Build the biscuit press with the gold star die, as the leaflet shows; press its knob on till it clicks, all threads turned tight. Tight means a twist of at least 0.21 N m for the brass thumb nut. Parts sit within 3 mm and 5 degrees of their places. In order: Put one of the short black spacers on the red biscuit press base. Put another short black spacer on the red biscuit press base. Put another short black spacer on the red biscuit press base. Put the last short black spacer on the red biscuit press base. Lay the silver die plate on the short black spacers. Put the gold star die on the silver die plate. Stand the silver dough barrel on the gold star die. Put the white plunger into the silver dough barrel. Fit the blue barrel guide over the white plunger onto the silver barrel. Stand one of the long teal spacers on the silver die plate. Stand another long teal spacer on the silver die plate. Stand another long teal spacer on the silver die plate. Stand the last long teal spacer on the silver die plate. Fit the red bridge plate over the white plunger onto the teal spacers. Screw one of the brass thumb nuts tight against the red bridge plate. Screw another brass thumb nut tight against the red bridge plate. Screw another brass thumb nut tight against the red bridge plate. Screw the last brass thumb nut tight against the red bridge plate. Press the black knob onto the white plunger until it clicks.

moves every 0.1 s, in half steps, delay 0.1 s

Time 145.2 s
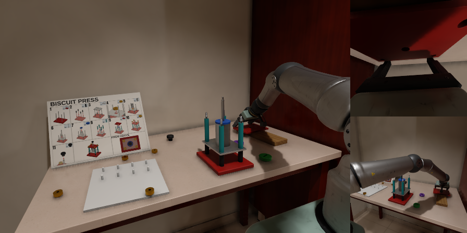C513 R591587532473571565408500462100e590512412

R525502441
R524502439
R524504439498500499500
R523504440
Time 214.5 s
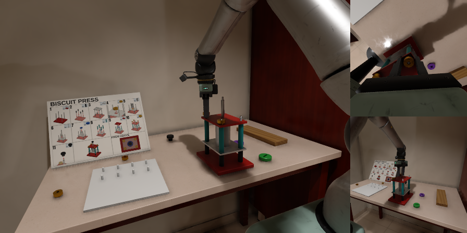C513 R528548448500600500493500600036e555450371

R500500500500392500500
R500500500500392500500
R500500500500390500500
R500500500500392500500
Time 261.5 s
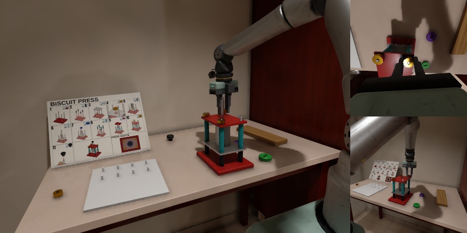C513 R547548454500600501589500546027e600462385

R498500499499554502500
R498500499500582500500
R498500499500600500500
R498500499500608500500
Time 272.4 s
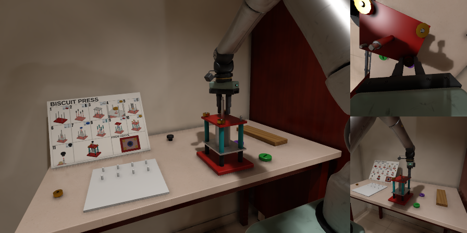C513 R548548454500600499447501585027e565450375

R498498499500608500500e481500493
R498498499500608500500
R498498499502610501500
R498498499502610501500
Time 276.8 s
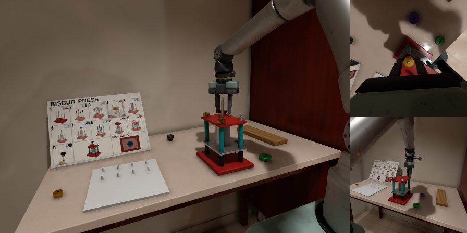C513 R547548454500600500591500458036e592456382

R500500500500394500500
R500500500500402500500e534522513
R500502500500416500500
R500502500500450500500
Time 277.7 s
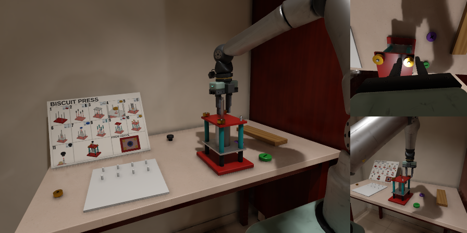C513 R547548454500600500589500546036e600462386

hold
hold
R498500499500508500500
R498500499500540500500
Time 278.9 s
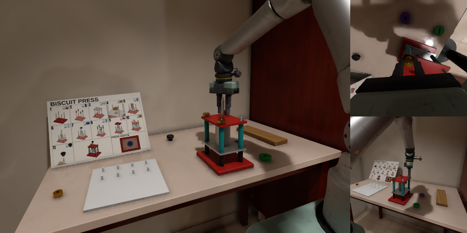C513 R548548454500600500550500414026e587454381

R498498499500610500500
R498498499500608500500
R498498499500608500500
R498498499500610500500
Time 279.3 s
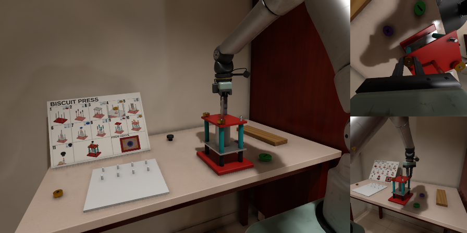C513 R548548454500600500480500402026e582453379

R498498499500610500500
R498498499500610500500
R498498499500610500500
R498498499500608500500e479498494
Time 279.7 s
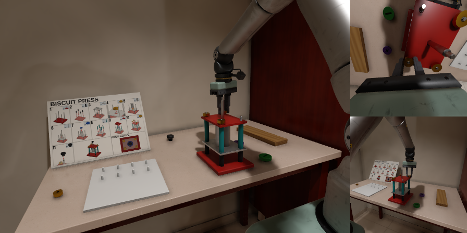C513 R548548454500600500413500450026e576451377

R498498499500608500500
R498498499500610500500
R498498499500610500500
R498498499500608500500
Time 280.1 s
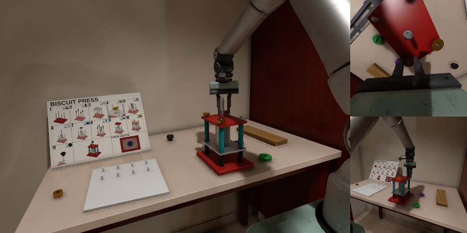C513 R547548454500600499408500540026e569450376

R500498500500608500500
R500498500500610500500
R500498500500610500500
R498498499500610500500
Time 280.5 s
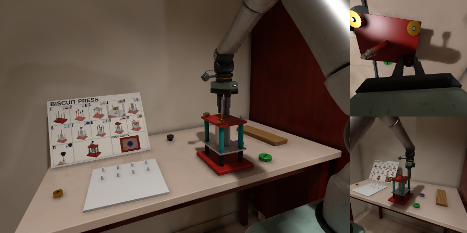C513 R547548454500600500458500591026e565450374

R498498499500608500500
R500498500500602500500e483500495
R500498500500592500500
R500498500500572500500
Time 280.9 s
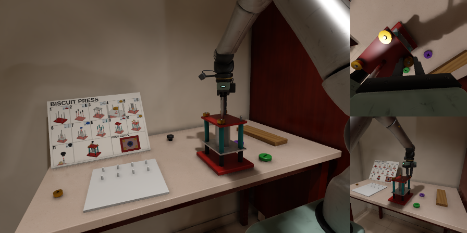C513 R547548454500600500536500593026e560450373

R498498499500554500500
R498498499500548500500
R498496499500544500500
R498496499500528500500
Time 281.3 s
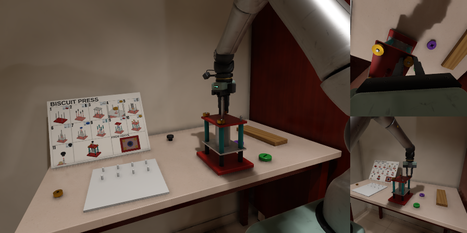C513 R547548454500600500570500572026e556451373

R498496499500512500500
hold
hold
R501496498500502500514
hold
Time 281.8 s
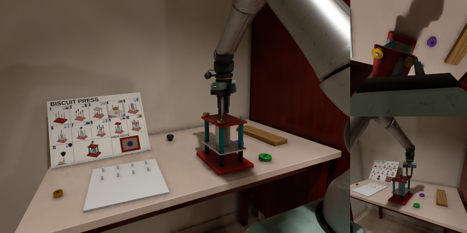C513 R547548454500600500575500566026e556451373

hold
R500502500500502500500
R500502500
hold
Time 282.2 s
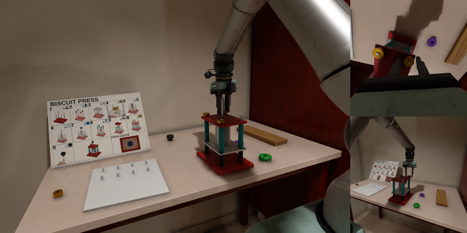C513 R547548454499600500576500565040e556451372

hold
R497482497
R490466492500498500500
R473464481502494501500
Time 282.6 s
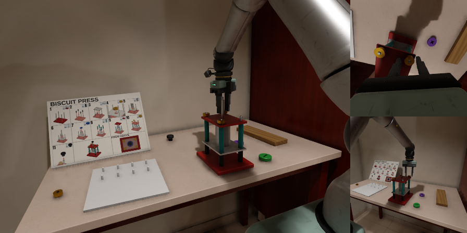C513 R547545454499600500576500565040e556450372

R452474470501492503500
R428482459503488503500
R412490455503484503500
R404500454505482504500
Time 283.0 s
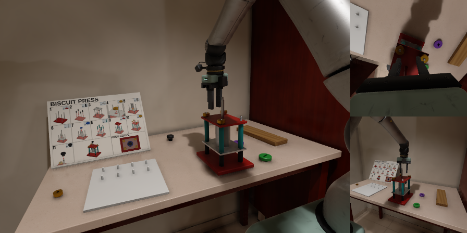C513 R534540446498600502571500571040e554446365

R404508456504480506500
R403512458504480506500
R402516459504478506500
R402518459505476509500
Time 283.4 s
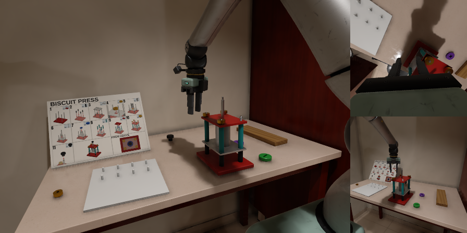C513 R513542437493600505559500581040e550445359

R402520459505476509500
R403524462505474509500
R401526461503474508500
R401526461503474510500
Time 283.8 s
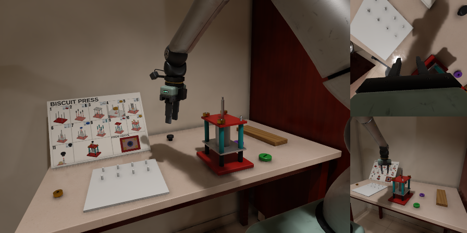C513 R491547428486599506542500591040e544446357

R403526462505472510500e476516512
R403528462505472510500
R402528464502472512500
R401530463500472511500
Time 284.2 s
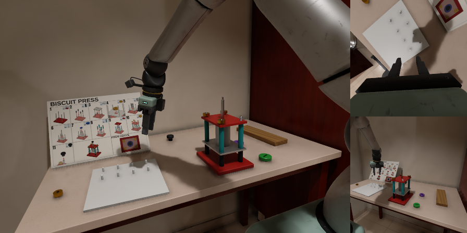C513 R467554418477597505520500598040e536451360

R405532463501474509500
R405532463502474512500
R403532462502474512500
R405534463500476511500
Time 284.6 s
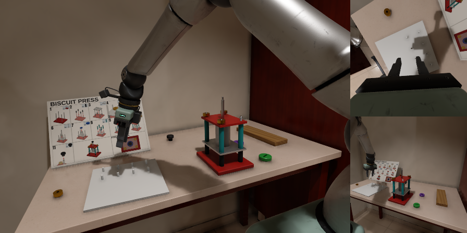C513 R448560411470595500502500600040e529457362

R403534462499476508500
R406534465499476508500
R406536465499478508500
R408538466499480508500
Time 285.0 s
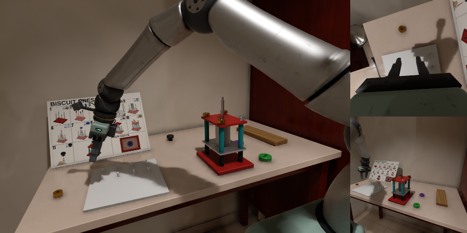C513 R427568403465593494483500599040e518469366

R406538465499482508500
R409540469499484508500
R416540469498486506500
R436534477499490504500
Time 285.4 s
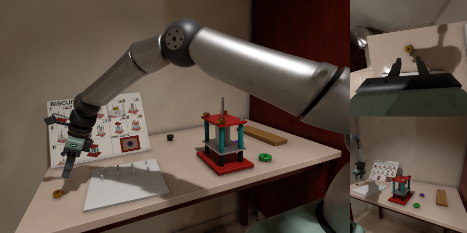C513 R407576395461591488470500595040e506486366

R458526488500494504500
R478526496
R494530500
R500520500
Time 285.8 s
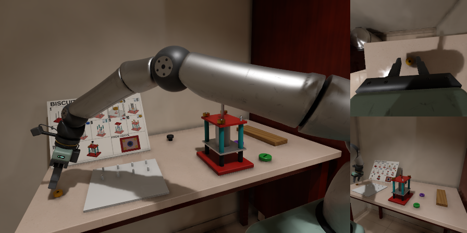C513 R398583393460591486466500594040e500499365

hold
R500500500
hold
R499500502500498500500
hold
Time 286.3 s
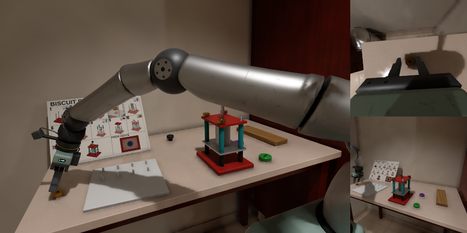C513 R398585393460590486466500594040e499500366

hold
hold
R503514503500500500511
R504528506
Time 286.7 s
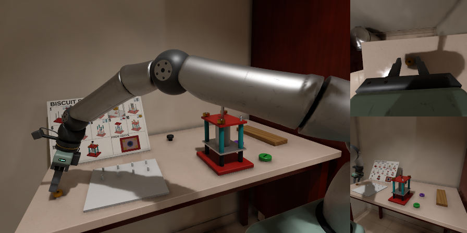C513 R399586393460591486466500594051e499501366

R505534504
R502528501
R500516500
hold
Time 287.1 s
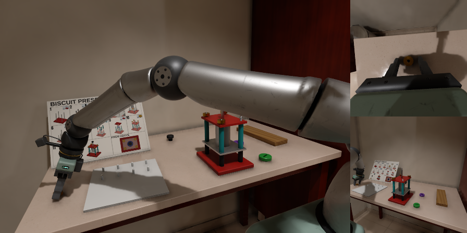C513 R399591394460591485466500594051e499504367

hold
hold
R500502500500500500460
R500500500500500500460
R500500500500500500460
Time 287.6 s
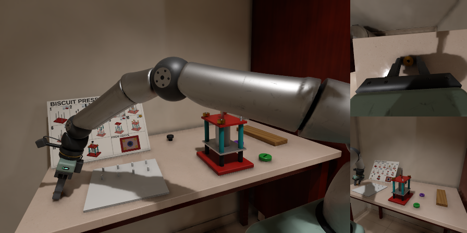C513 R399592394460590485466500594028e499504367

R500500500500500500490
R500500500500500500490
R500500500500500500490
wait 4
R501472498500496500500
R504444500500488500500
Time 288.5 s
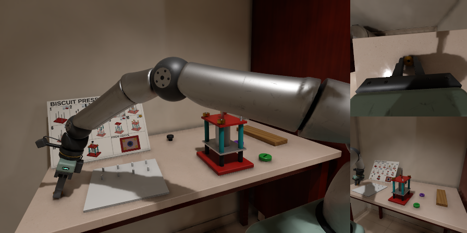C513 R399590393460590485464500593026e499503367

R521420502500474500500e525462518
R540414503498460499500
R562414507498450499500
R574424508500442500500
